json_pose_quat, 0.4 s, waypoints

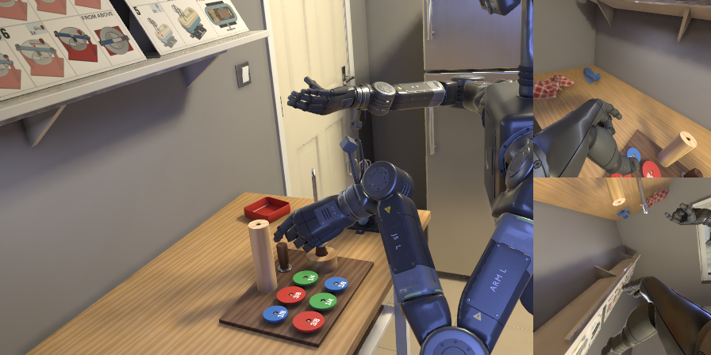R 511 -269 462, 88 -5 48, 20 94 -26, 96, tips 15 -12 123, 21 106 124, 4 106 125, -13 107 122, -28 104 102. L 443 171 275, 50 -56 -66, -75 -66 -1, 51, tips 15 -2 124, 15 -92 126, 6 -44 74, -10 -40 66, -22 -39 60. Base. Camera 196 1092 751, 29 -89 -35, -96 -26 -12
{"right": {"position": [0.511, -0.269, 0.462], "rotation": [0.847, -0.064, 0.505, -0.154], "gripper": 0.096, "thumb": [0.015, -0.012, 0.123], "index": [0.021, 0.106, 0.124], "middle": [0.004, 0.106, 0.125], "ring": [-0.013, 0.107, 0.122], "little": [-0.028, 0.104, 0.102]}, "left": {"position": [0.443, 0.171, 0.275], "rotation": [0.168, 0.829, -0.378, 0.375], "gripper": 0.051, "thumb": [0.015, -0.002, 0.124], "index": [0.015, -0.092, 0.126], "middle": [0.006, -0.044, 0.074], "ring": [-0.010, -0.040, 0.066], "little": [-0.022, -0.039, 0.060]}, "base": [0.000, 0.000, 0.000]}

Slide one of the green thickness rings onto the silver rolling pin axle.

{"right": {"position": [0.532, -0.338, 0.416], "rotation": [0.659, 0.179, 0.722, -0.115]}, "left": {"position": [0.441, 0.116, 0.188], "rotation": [0.152, 0.845, -0.393, 0.329], "gripper": 0.052, "thumb": [0.015, -0.001, 0.125], "middle": [0.006, -0.044, 0.075], "little": [-0.021, -0.039, 0.060]}}
